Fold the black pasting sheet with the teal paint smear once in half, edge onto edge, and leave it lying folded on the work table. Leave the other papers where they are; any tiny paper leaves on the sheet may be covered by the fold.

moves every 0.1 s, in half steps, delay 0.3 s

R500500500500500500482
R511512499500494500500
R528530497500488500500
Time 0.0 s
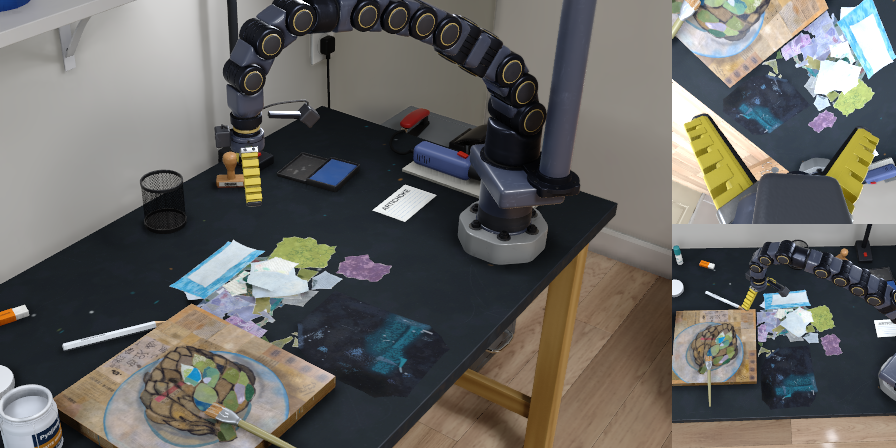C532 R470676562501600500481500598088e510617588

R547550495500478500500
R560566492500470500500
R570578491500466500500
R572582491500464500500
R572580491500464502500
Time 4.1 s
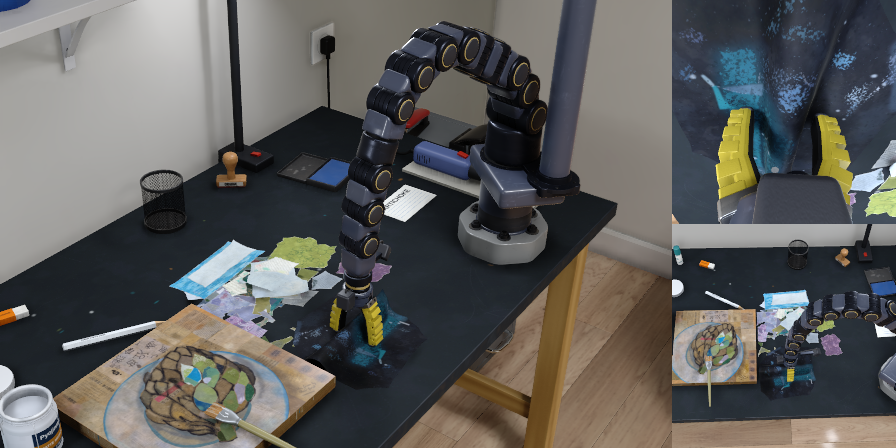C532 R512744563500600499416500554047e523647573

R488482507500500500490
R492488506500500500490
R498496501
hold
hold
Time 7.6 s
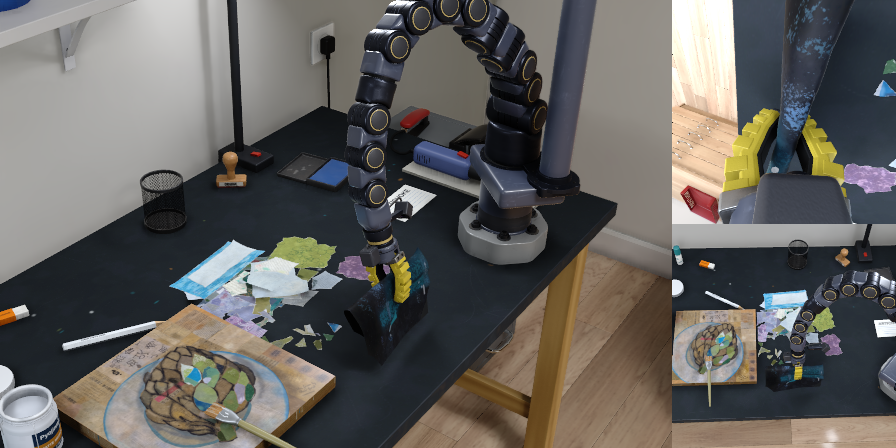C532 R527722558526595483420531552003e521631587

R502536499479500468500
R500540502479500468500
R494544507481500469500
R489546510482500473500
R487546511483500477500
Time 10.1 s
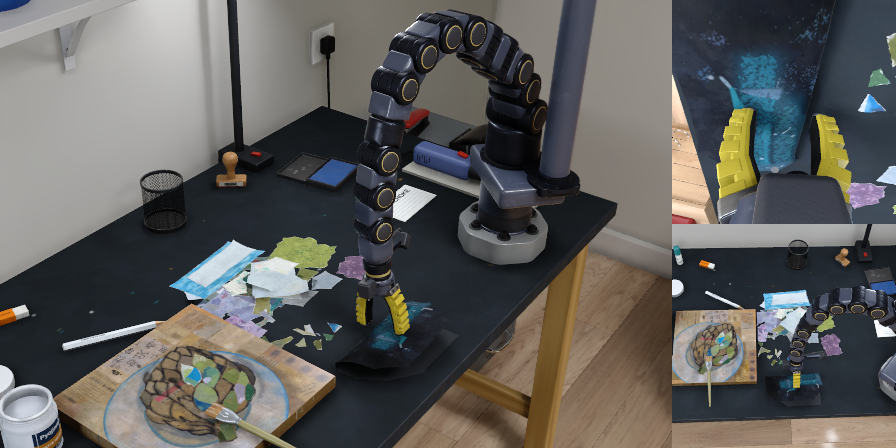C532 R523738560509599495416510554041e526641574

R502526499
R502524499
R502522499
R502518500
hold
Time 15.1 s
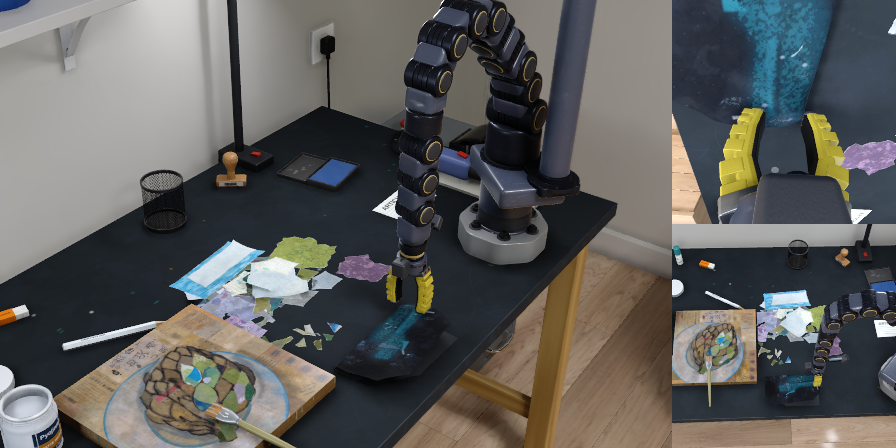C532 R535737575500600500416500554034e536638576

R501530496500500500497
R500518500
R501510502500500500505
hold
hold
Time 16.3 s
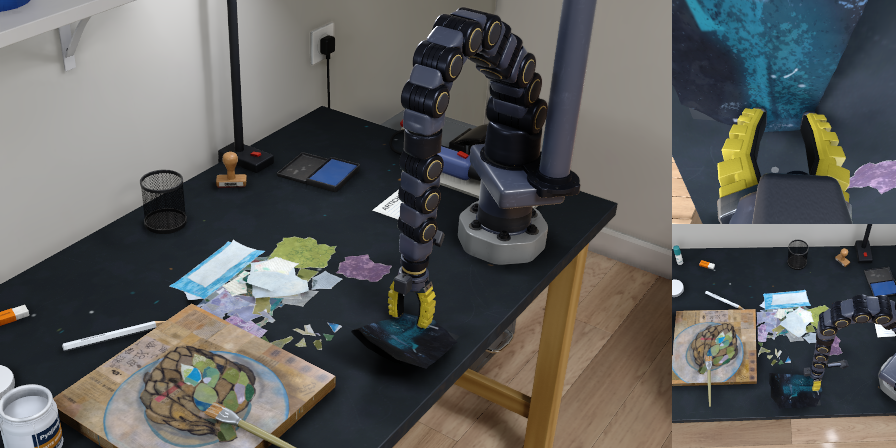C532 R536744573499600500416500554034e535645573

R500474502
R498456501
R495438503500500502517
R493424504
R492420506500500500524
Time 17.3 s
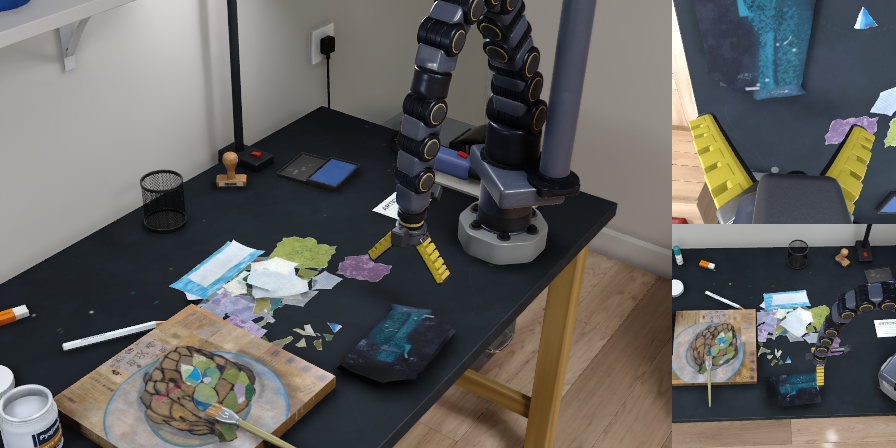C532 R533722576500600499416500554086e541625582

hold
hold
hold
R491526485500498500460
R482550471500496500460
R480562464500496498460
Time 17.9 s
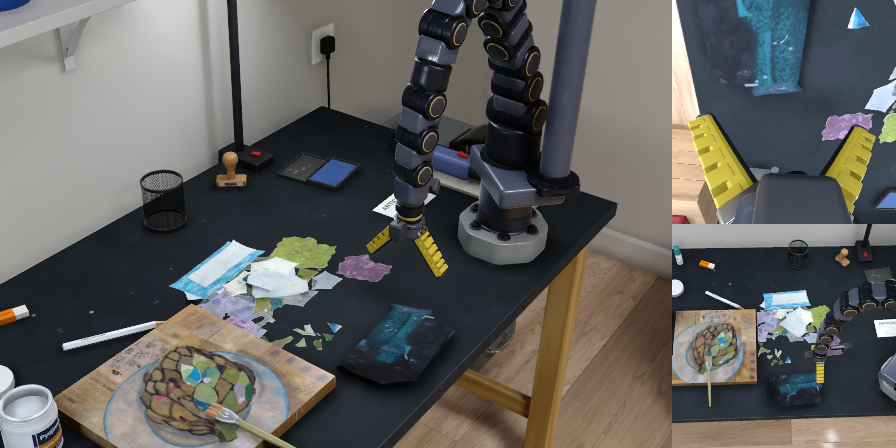C532 R533720576500600500416500554086e541622583

R480564464500496500468
R494572474
R506576485
R508560494
R504538499
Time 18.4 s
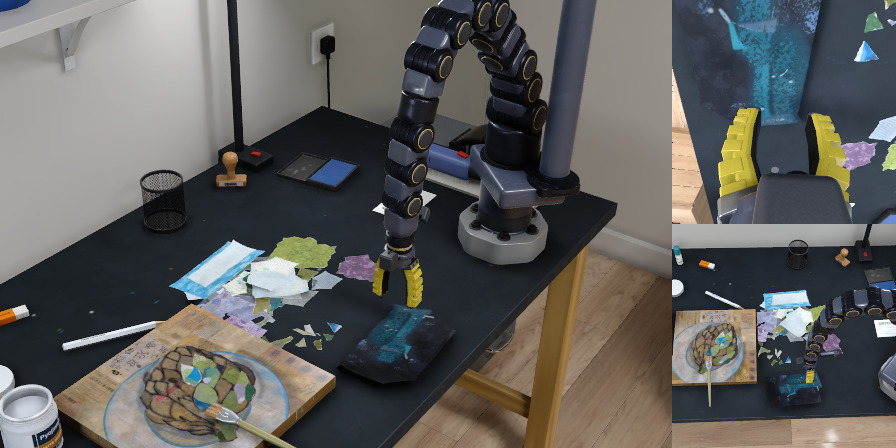C532 R529732569500600500415500552035e535634575

R500516500500500500496
R498504500
R493490502
R489470503
R488444497500500500503
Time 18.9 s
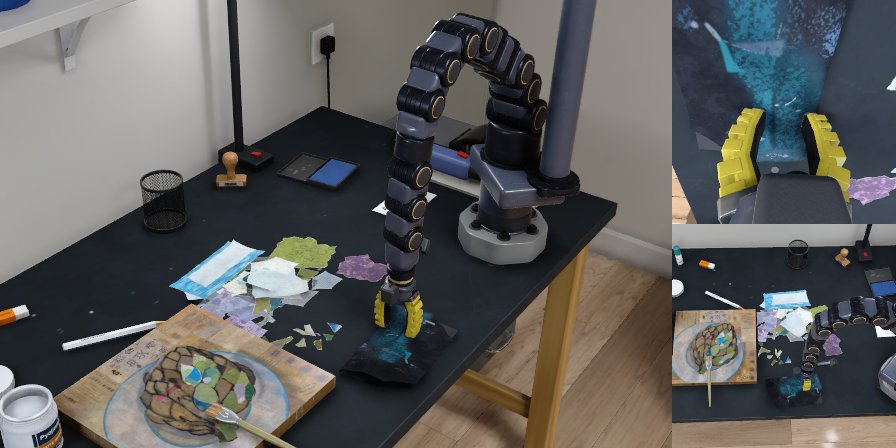C532 R530744567500600500414500552034e533645570

R485432486500500500500
R466440463
R449458440500500500495
R449484423
R460506422
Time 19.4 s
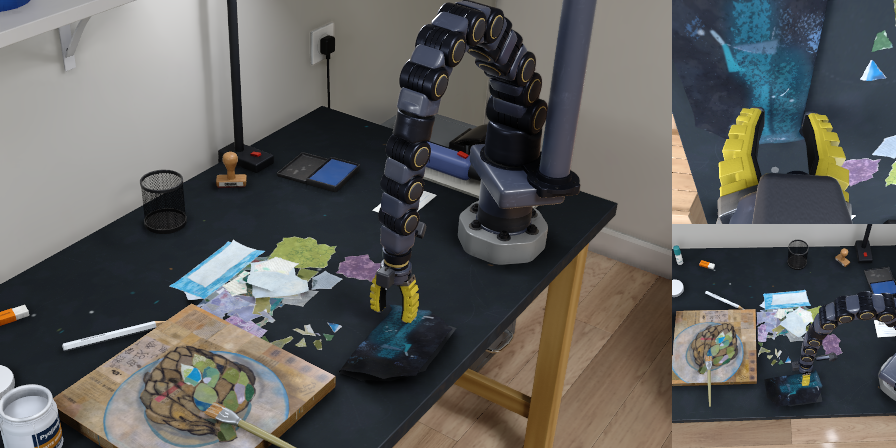C532 R527734566500600500414500552037e535636573

R474534438
R488556464
R501558480
R511552490
R508540494
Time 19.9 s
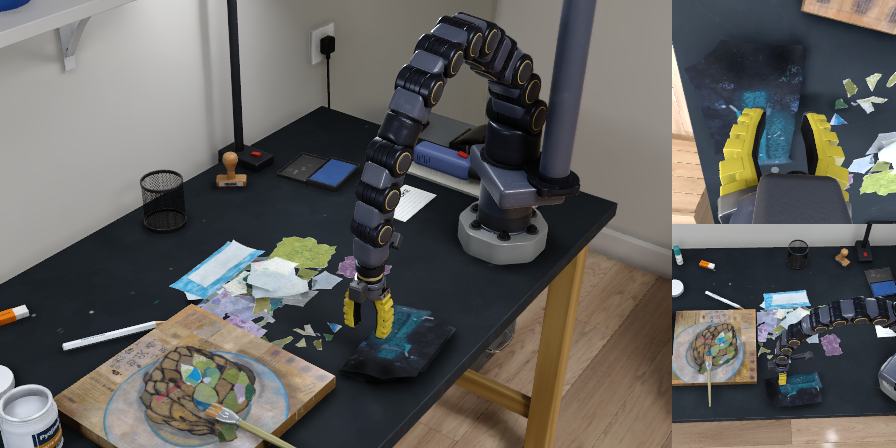C532 R516732549500600501414500552034e532639565

R504532499
R500516500
R500508500
hold
R500508500500500500495
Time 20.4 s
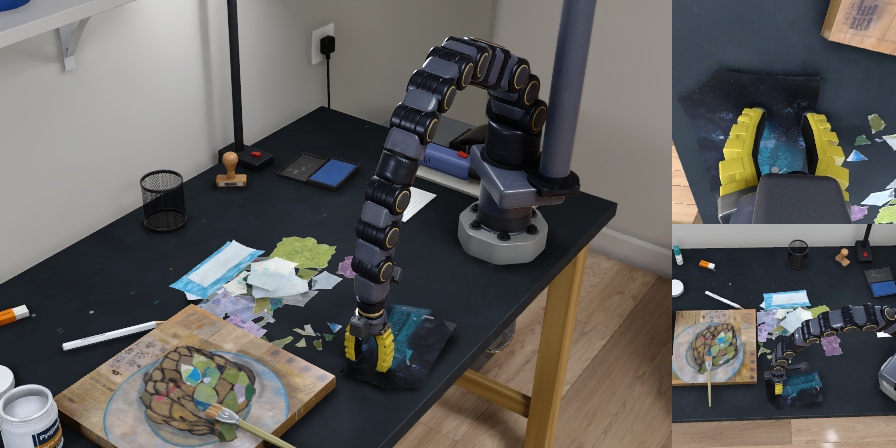C532 R517744545500600500414500552034e531650561

hold
hold
hold
hold
R498500501498500500510
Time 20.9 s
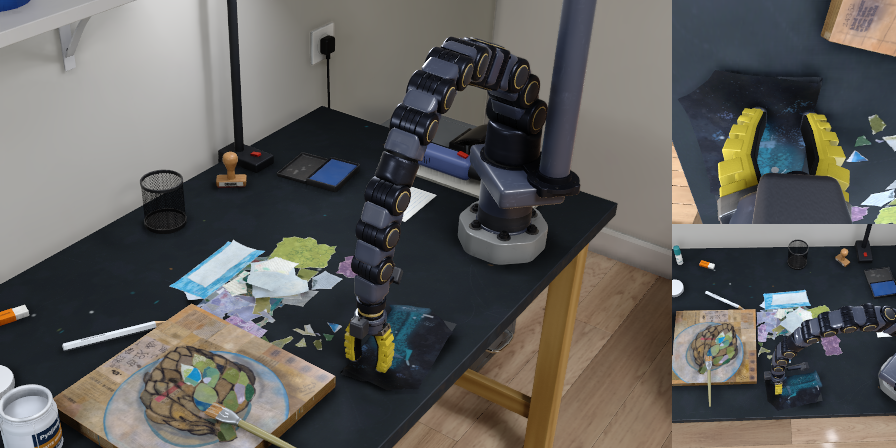C532 R517744545500600500414500552034e531650561

R497490503
R498482501
R498474500
R498456501
R497438505502500500517
R495424505
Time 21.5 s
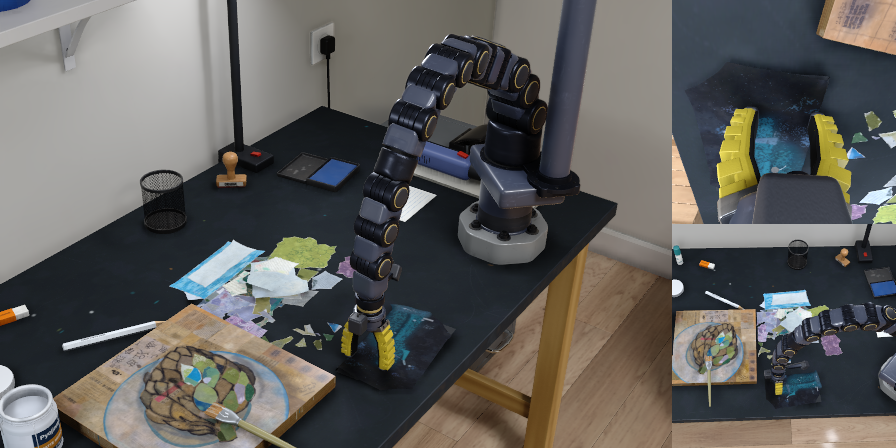C532 R516743546500600499414500552045e530648562

R490422506500500500524
R490436508
R490454506
R493478502
R498494501
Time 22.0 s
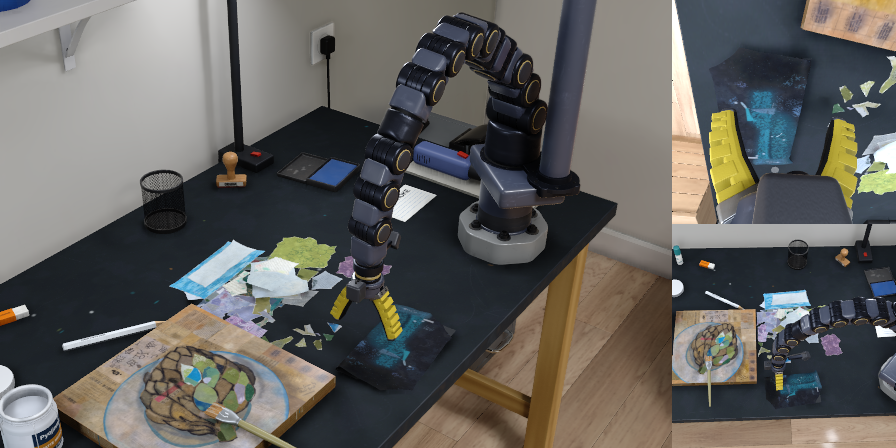C532 R515726547500600500414500552079e533635566

hold
hold
hold
hold
hold
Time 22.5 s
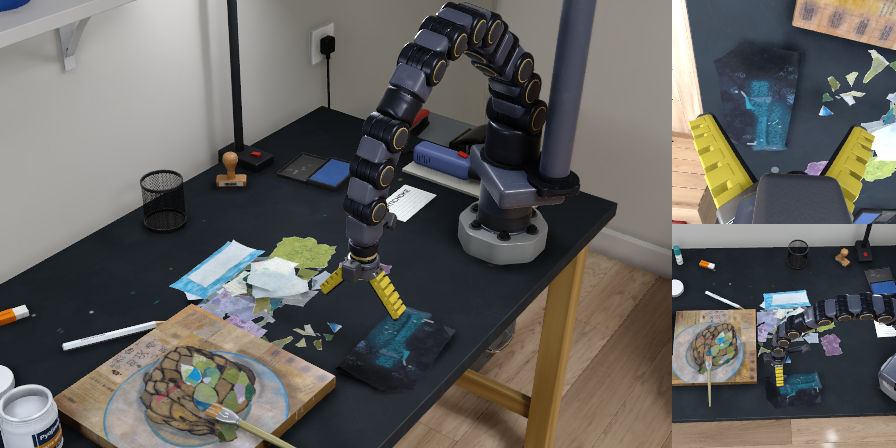C532 R514720547500600500414500552086e533630568

hold
hold
hold
hold
hold
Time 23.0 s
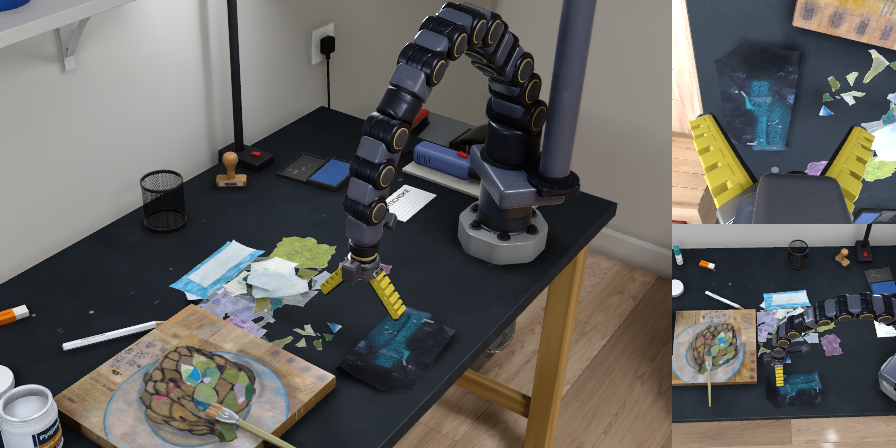C532 R514720547500600500414500552086e533630568

done
